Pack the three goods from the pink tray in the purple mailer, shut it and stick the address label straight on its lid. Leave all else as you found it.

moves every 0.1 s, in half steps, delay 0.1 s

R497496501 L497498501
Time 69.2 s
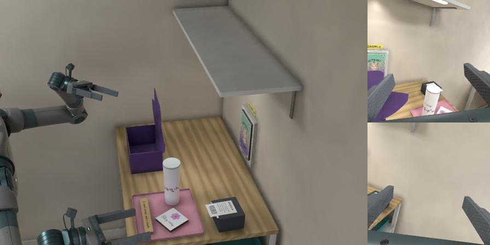C531 R462744504592507539540485409128e360813489 L416728682592507460465467412128e356791759

R497494501 L497496501
R497488501e500490500 L497490501e501492498
R496478501e500480500 L496478501e500482500
R495464502e499468502 L496466501e498470499
R495454502e499458502 L495456502e498460499
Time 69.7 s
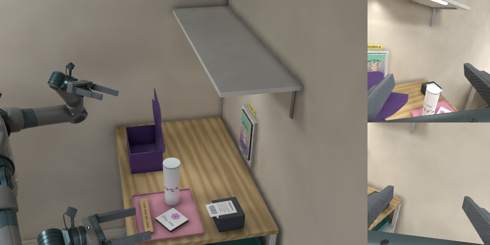C531 R462743504592507539540485409128e360811489 L416727682592507460465467412128e356789759

R497444503e502448501 L495446502e501450498
R497436501e503440497 L497436503e503442499
R497432501e504436495 L497432501e505438497
R496432501e503438497 L497434501e504438499
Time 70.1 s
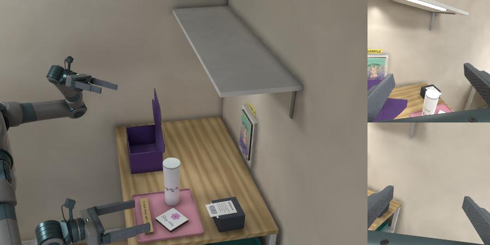C531 R462734504592507539540485409128e360803489 L416718682592507460465467412128e356781759

R496438501e501442498 L496440501e503444499
R496440501e500444500 L496442501e500446500
R497442501e500444500 L496444501e501448498
R497442501e500444500 L497442501e501448498
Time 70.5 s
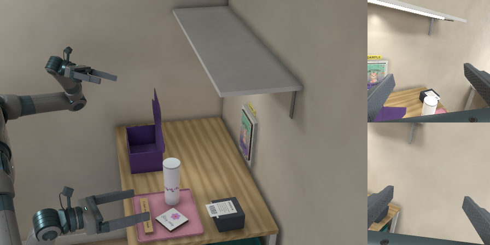C531 R462724504592507539540485409128e361793488 L416708682592507460465467412128e357771759

R497444501e499448502 L497446501e498450499
R497440503e500444500 L497440503e500446500
R495442502e502446501 L495444502e500448500
R495444502e502448501 L495444502e501450498
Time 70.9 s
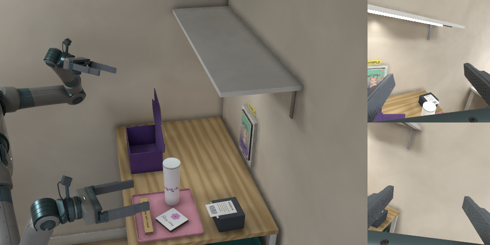C531 R462714504592507539540485409128e361783489 L416698682592507460465467412128e357761759

R496444501e500448500 L496446501e501450498
R497442501e500446500 L497444501e501448498
R497444501e500446500 L497446501e498450499
R497442501e500446500 L496444501e500448500
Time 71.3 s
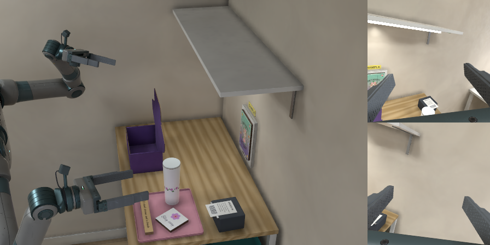C531 R462705504592507539540485409128e361774488 L416689682592507460465467412128e357752759

R496444501e500446500 L495444502e500450500
R495444502e500448500 L495446502e501450498
R495446503e500448500 L496446501e501452498
R497446503e502448501 L496448501e501452498
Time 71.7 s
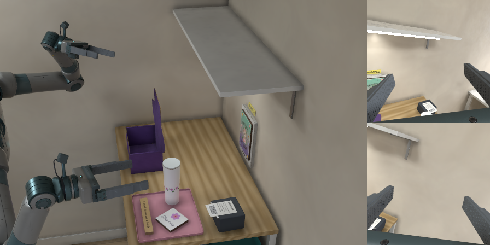C531 R462696504592507539540485409128e361765488 L416680682592507460465467412128e357743759

R497446501e502448501 L497446501e501450498
R497446501e502448501 L497446503e500452500
R496446501e500450500 L497448503e498452499
R495452502e499454504 L495454502e496458499
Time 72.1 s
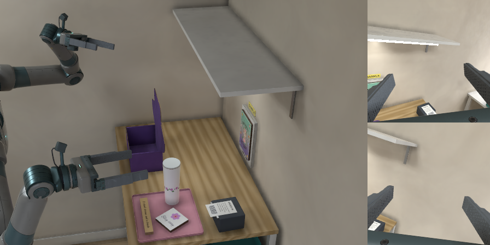C531 R462687504592507539540485409128e361756489 L416671682592507460465467412128e357734759

R495462502e496462505 L496464501e494468500
R495474502e499474504 L496474501
hold
R497492501
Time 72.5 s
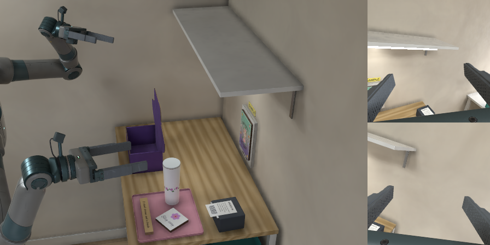C531 R462680504592507539540485409128e360750489 L416664682592507460465467412128e356727759

hold
hold
hold
R494494504503498499500 L495502502498502499460
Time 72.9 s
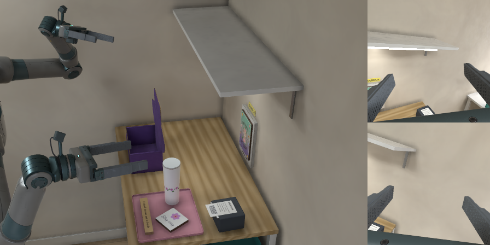C531 R462680504592507539540485409128e360749489 L417664682592507460465467412128e356727759

R492490523518490496500 L496528507492508504460
R492484544539480492500 L497560509484516509460
R489478564558470490500 L489586502473536510460
R484472571570464492500 L477592492462554506460
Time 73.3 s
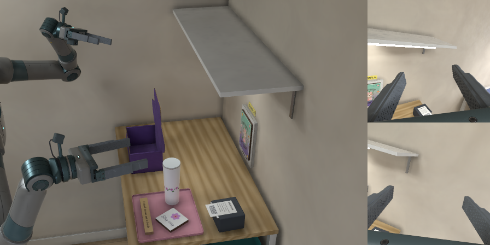C531 R462679506590502544544492410128e361752491 L416668682590508457462463415086e353733760

R480470571578460495500 L463574485452566498460
R476468564581458498500 L451548488444568490461
R475472555582456502500 L444520496437564485500e416644429
R474474544582454507500 L444504510430558483500e440636397
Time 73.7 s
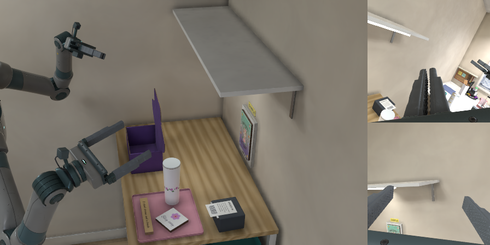C531 R459675518578476557562526426128e367762502 L412682680570495428438445444004e336759758

R478478535581452511500 L446490528425550483500e461628366
R478480528580452512500 L451484545421544484500
R482484523580452514500 L457480564417536484500
R483486518579452516500 L465482579413530487500
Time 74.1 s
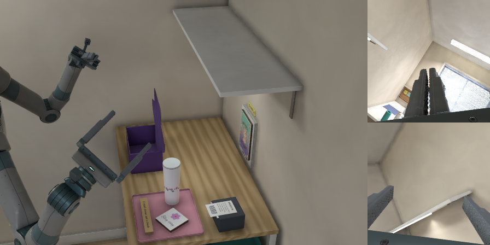C531 R456671525564451559575557466128e372772516 L403682684543457421422437491004e326781738

R487490513578452520500e511546580 L474488595411522493500
R490494505577452522500 L485496605409518501500
R495500502576452524500 L497508613409512507500
R501506498576452526500 L508520619409508513500
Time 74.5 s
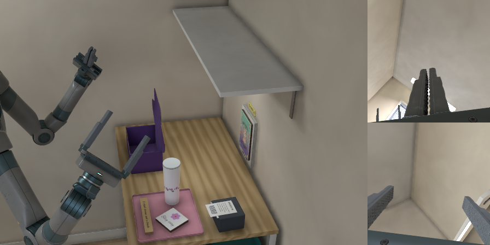C531 R455670527555432548570569518128e374780529 L400680699532421447422447533004e324794710

R507512498576452526500 L519536623411504518500
R512518496575452528500 L528550622413502525500e465518406
R516524495574454530500 L536568618415500532500e455516434
R520530496574454531500 L542584612419500540500e447516463
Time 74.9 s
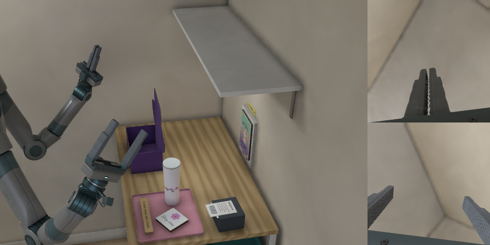C531 R456672526555422530548559565128e370786537 L403686720540409492428463559004e319798687

R522536499573454533500 L546598602423500548500e444516490
R526544498573454533500 L546610589425500553500e442518529
R529550501575456534500 L544624576429500558500
R533556503574458536500 L542636563432502563500
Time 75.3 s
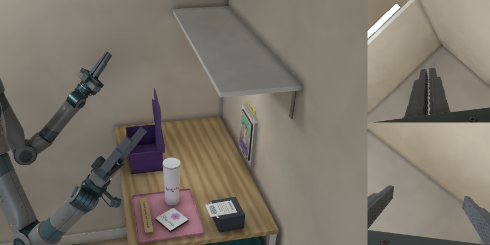C531 R460678525564424512517529594128e359789532 L412703738562428531436476573004e309801685

R535566510575460540500 L538648549439506568500
R536574512574460542500 L531656534442510571500
R538582519574462544500e473438413 L524662517447514575500
R538588524573464546500e488446435 L515662501450518578500
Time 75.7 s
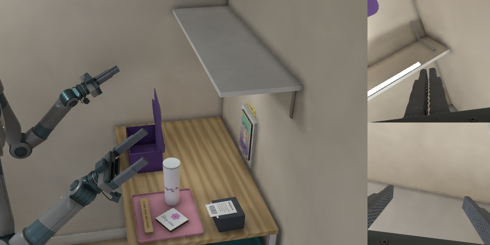C531 R466689526577437498491486599128e347781511 L419727747583471548446482582004e300803702

R534594531572468548500e498450444 L503660486454522579500
R530600536571470552500e505458455 L490656473458528581500
R523604544571472554500e510460463 L477650463460532579500
R519608551570474555500e517462470 L467640455463536578500
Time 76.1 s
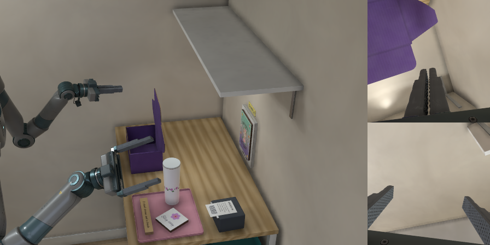C531 R473705530592462493482442579128e345773502 L421754745589523538464485592004e300799719

R510612556569476559500 L459620454470538570500
R505616561567478563500 L454598455475536561500
R495618566564480566500e532466481 L459572465480530546500
R486620571563484568500e537468485 L467548472485524533500
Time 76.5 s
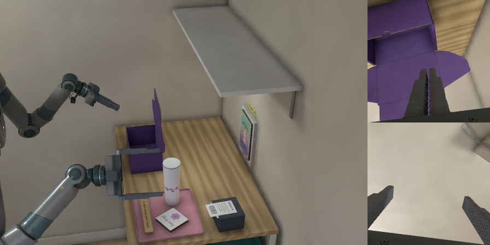C531 R476724539600497498498411546128e348767498 L415776738576563513489492599004e303793732

R474620576558486571500 L480526485491514520500
R465618577555490576500 L489510494
R452618579549492580500e550470496
R441616579546494583500e554470502
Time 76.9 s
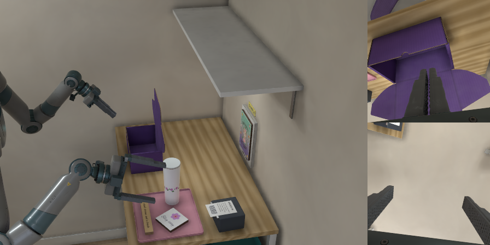C531 R473745551593535512533407514128e353763496 L411782734567575501501498600004e305791736

R429612579541496586500e555474506
R417606575534496586500e559478514
R416592567525498582500
R417576556517498573500
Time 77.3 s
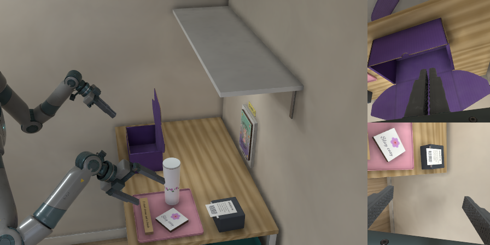C531 R463765565567569527573432493128e362759497 L411783734566575501501498600004e305791737

R431552540510498558500
R446534528507498542500
R467518516502498524500
hold
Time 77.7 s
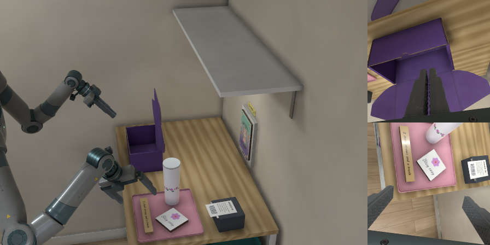C531 R452776572537586534593465489128e370757500 L411783734566575501501498600004e305791737

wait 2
R497498501500500500500
hold
L496498501
R496496501
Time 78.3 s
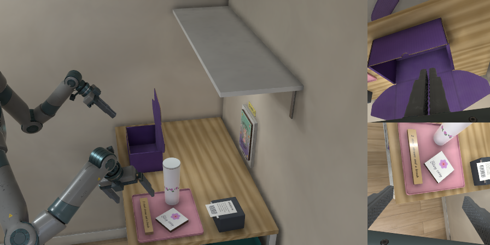C531 R450777573532588535595469490128e371757500 L411783734566575501501498600004e305791737

hold
hold
hold
hold
B501501504
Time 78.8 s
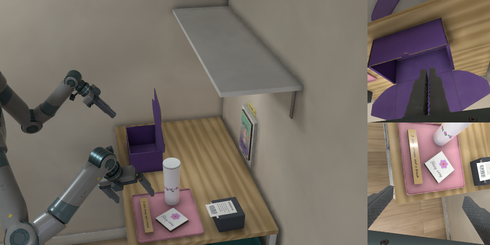C531 R450777573532588535595469490128e371757500 L411783734566575501501498600004e305791737

B506503517
B513506535
B518508549
B519509553
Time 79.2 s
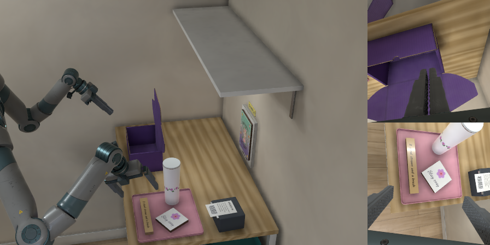C531 R455777586530588538595469496128e379757506 L405782744566575506494498600004e301791739

B517508545
B510505528
R490494493 L490492493
hold
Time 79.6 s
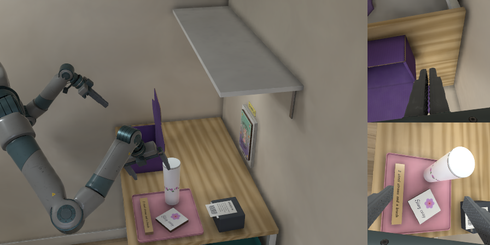C531 R463777612526588540595470506128e398757524 L397783763565575512483499599004e292791746

hold
hold
hold
hold
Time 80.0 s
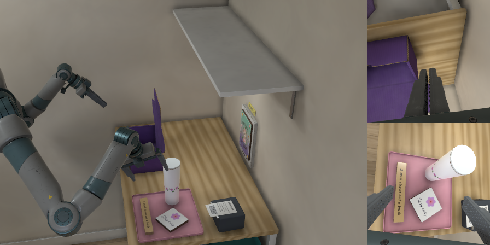C531 R462777609526588540595469506128e397757524 L396782761565575513483498599004e291791746

hold
hold
hold
hold
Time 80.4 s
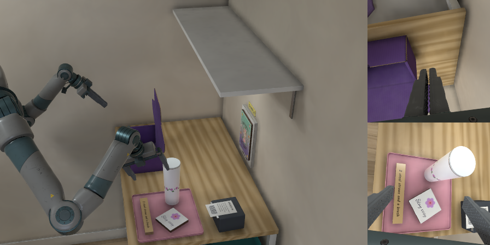C531 R462777610526588540595469506128e398757524 L396783762565575512483498599004e292791746

hold
hold
R507516499498492504488
R516536495498482508500
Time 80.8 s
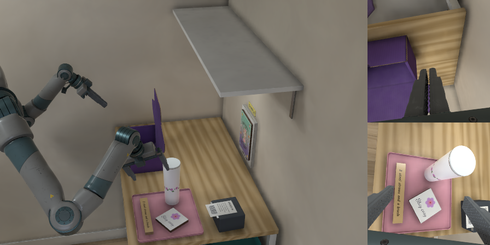C531 R463777610526588540595469506125e398757524 L396783762565575512483498599004e292791746

R531562490497470514500
R542580486495462518500
R548592483494458519500
R550596484493456521500
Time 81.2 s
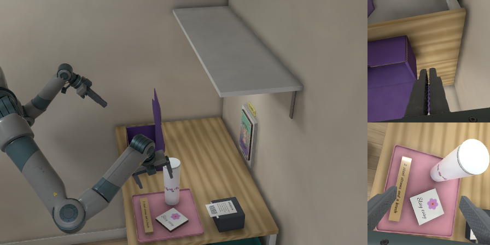C531 R468788608511590541595478524116e400757527 L396783762565575512483498599004e292791746

R550598484495454522500
R551596482494454519500
R549592481494456519500
R545584481493460517500
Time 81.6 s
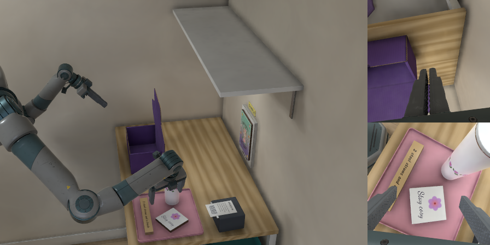C531 R477805605488591539587491549116e410757538 L396783762565575512483498599004e292791746

R534566487495468513500
R524548490495478509500
R513524493495488504500
hold
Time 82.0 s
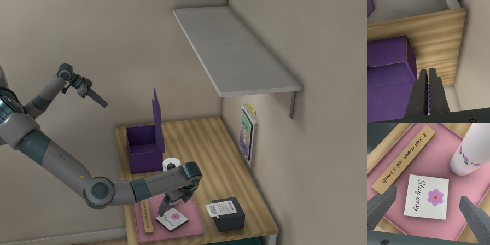C531 R484817603473590533577499564116e420754552 L397783762565575512483498599004e292791746

hold
hold
hold
hold
R493526505
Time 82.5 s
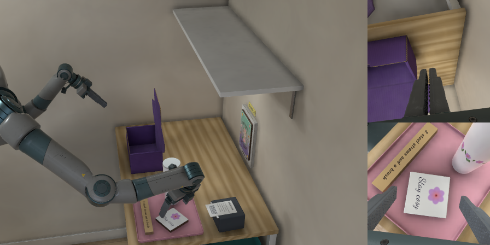C531 R484817602472591532576500565116e421754555 L396783762565575512483498599004e291791746

R488552509501500498500
R484572512
R490570510
R493562505
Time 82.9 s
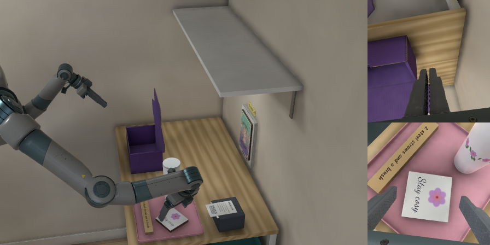C531 R483824604473591532576500565116e420756556 L396783762565575512483498599004e292791746

R495552504
R497532501
hold
hold
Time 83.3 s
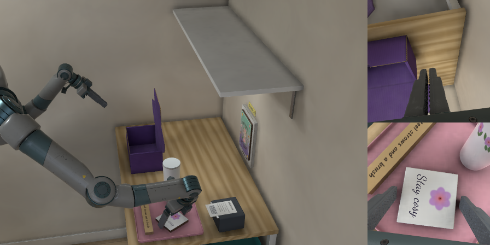C531 R482834604473591532576500565116e420759560 L396783762565575512483498599004e292791746

R498500499500498500480
hold
hold
hold
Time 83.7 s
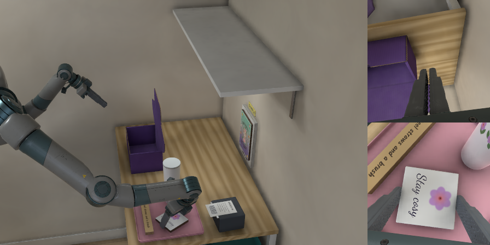C531 R483835604472591532576500565099e420759560 L396783762565575512483498599004e292791746

hold
R496500500498500499496
hold
hold
hold
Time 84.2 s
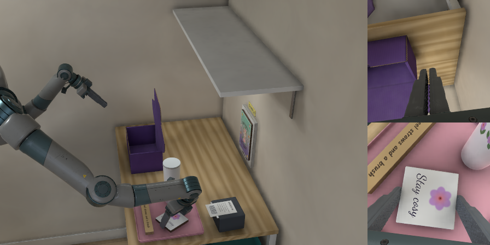C531 R483835604472591532576500566099e420759560 L396783762565575512483498599004e292791746

R493472501
R485446503500502500500
R457428508501504498500
R421428516502506501500
R390438522502508501500
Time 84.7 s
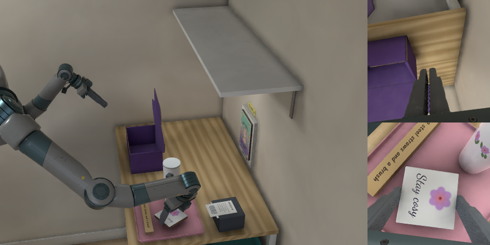C531 R481828605473591532576500565099e418759556 L397783762565575512483498599004e292791746

R377442529502510501500
R376446539501512503500
R383448552501512503500
R398450574503514504500
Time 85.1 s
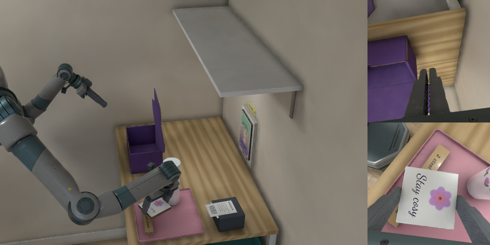C531 R462819609476591533580499560099e407763541 L396782762565575512483498599004e291791746

R417452594501516503500
R442456614502518501500
R463460626502518501500
R481464635502518501500
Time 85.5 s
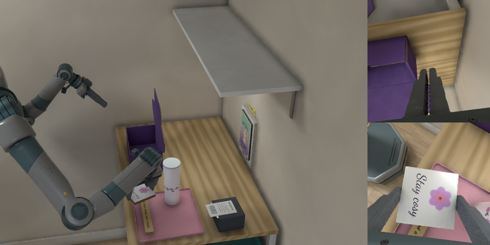C531 R448811623479591535585500553099e403767541 L396783762565575512483498599004e292791746

R490468636502516501500
R494470636502516501500
R497470635503516499500
R497472635501518498500
